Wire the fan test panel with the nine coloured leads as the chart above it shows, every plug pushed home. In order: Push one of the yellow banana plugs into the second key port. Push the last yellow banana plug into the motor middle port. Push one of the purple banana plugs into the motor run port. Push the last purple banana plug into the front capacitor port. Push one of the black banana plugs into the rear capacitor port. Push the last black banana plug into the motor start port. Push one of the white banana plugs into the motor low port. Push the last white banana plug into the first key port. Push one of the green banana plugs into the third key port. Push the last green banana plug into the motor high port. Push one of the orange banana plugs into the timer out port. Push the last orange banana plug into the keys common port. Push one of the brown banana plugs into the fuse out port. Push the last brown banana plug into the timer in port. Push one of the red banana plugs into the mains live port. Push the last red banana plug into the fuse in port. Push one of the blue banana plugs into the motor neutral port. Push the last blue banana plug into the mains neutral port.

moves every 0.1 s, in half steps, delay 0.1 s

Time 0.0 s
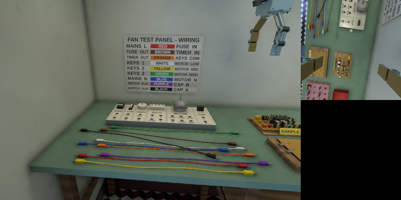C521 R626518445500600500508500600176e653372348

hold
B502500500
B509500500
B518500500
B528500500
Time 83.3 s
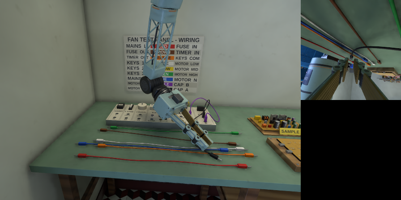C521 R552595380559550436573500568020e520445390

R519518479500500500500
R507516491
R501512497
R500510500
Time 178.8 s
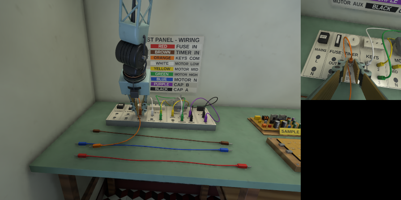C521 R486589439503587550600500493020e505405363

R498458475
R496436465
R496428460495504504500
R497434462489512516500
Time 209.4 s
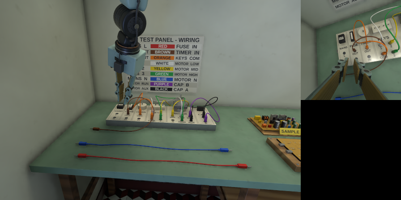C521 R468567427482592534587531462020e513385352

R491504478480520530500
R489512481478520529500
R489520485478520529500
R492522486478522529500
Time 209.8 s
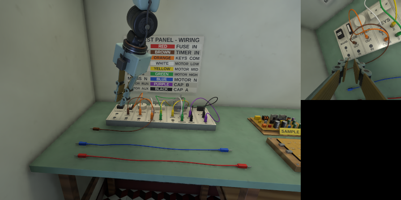C521 R466568423468592525573540445020e519385355

R491520489478522529500
R492522491478522529500
R493524494477520527500
R493522494477520527500
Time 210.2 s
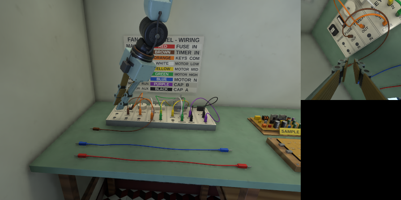C521 R464572421455588518554543428020e523390362

R491522495477522527500
R491524495478522529500
R493524494478522529500
R494524496477522527500
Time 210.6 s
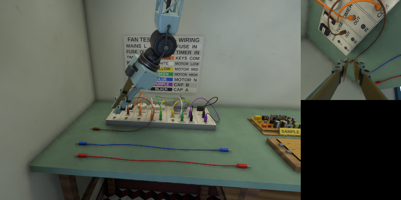C521 R462577420442580512535538414020e528397370

R491524495477522527500
R491524495479520527500
R491526495479520527500
R493526494477522527500
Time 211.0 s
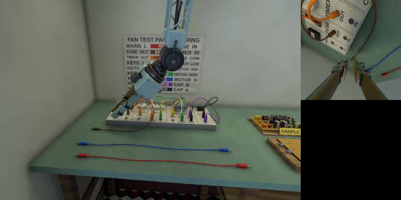C521 R461581418430571510515528405020e531407378

R492528492477522527500
R491528493477520527500
R489530494477520527500
R491534493477520527500
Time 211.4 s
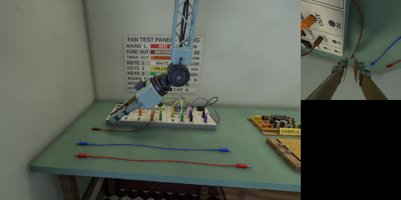C521 R459587417420559511496512401020e533419385

R490532491483516522500
R491532493493508514500
R491524495498504505500
hold
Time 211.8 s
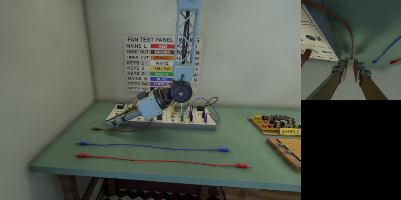C521 R457594416415550513486500401020e534433391

R499500498500500500500
hold
hold
R484500503
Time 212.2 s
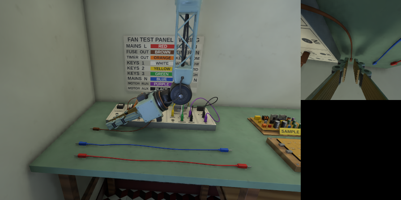C521 R457594415414550513485500401020e533435392

R466500506
R445502508
R437502510500500500500
R439510509
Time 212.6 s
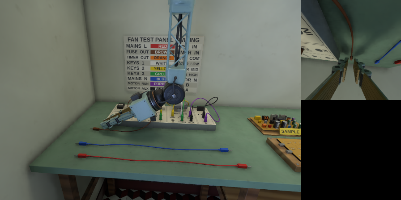C521 R449594417414550512486500401020e528435390

R451520508
R474522505
R492520501
R500512500
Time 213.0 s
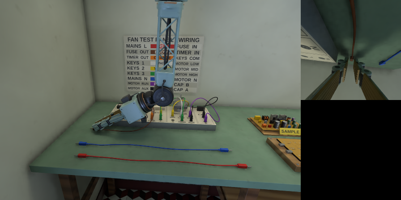C521 R440598418414550512486500401020e521439389

R500508500
R500504500500500500500
hold
hold
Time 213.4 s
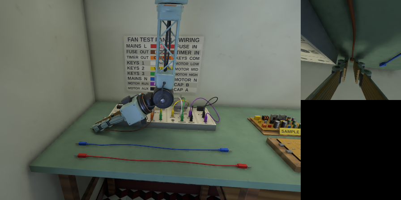C521 R440599418414550512486500401020e520441389

R502504499500500500490
R502504499500500500490
R500504500500500500490
R500504500499500498491
R500504500499500498494
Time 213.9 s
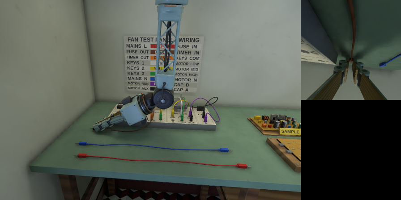C521 R440599418414549512486500401012e520441389

R500504500499500498494
R500504500500500500494
hold
hold
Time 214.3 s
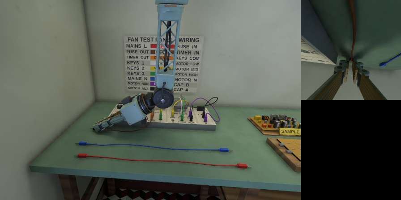C521 R440599418414550512486500401011e521441389

R502486499
R504464498501500497500
R518432497506496493500
R531410495512492488500
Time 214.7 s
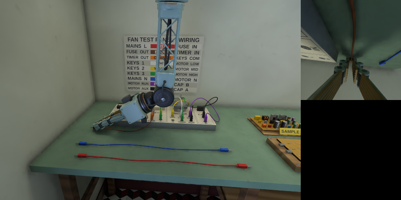C521 R440596418414550513486500401011e521438388

R547398493517490484500
R553396492518490481500
R551392498520488481500
R542390502524486479500
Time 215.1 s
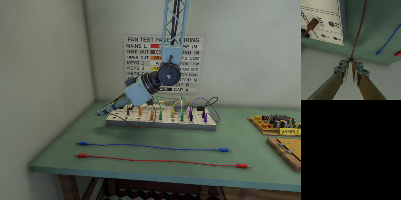C521 R449577417419556515491513401011e527414380

R533388505526484480500
R527386508528484479500
R522388510530482478500
R520390511532482478500
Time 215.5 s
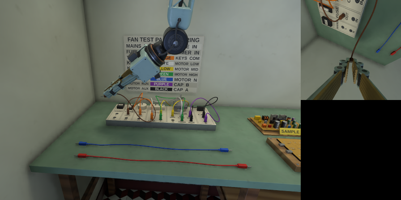C521 R457554418425563519503532405011e534389366

R518390512533484479500
R517392510533484479500
R517394510533486479500
R518398512532486478500
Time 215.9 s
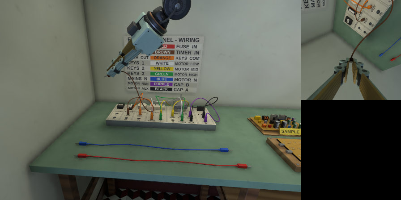C521 R461531420432569525520551416011e539369348

R520400515532486478500
R521402524532488478500
R527412543532490478500
R536428563533492475500
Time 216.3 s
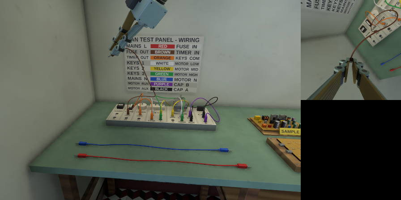C521 R465510423439571535537564433011e544354331

R542454587530494474500
R543476601529496470500
R543500610526496469500
R543520610523496468500
